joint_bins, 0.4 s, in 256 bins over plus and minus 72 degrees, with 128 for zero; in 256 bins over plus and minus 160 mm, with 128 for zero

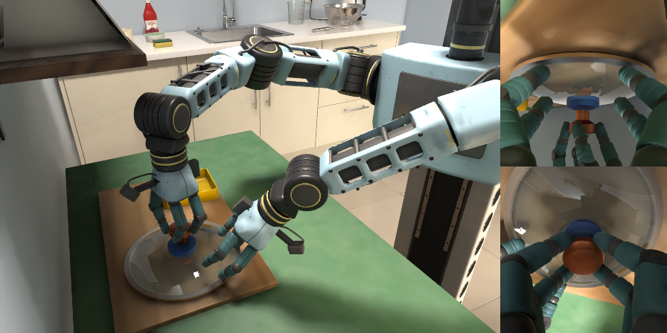R joints 107 23 -117 50 114 -85 112, 617 -229 87, 0 0 -100, 2 -100 0, 18, tips 19 -17 130, 19 17 130, -19 17 130, -19 -18 130. L joints 114 -8 -135 70 -39 19 83, 572 -157 48, 35 -55 -76, 84 54 0, 64, tips 18 41 131, 19 -40 131, -19 -42 131, -19 41 131. Torso joints 554. Base. Camera 884 266 512, -59 -65 -48, -73 68 -2

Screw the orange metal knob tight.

129 127 124 127 131 129 198 9 129 121 131 127 140 134 127 142 135 127 115 134 128 128 128 128 128 128 128 154 128 128 128 128 128 128 128 128 128 128 128 128 128 128 128 128
